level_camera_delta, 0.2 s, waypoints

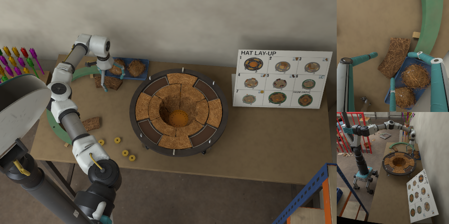R -335 1718 1110, 0 100 -1, 24 1 97, 103, tips 0 -58 200, 50 29 199, -50 29 200. Base. Camera 1748, -2 88 47, 100 2 0

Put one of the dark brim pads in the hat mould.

R500510500500500500501t500500500i500500500m500500500 B500500500
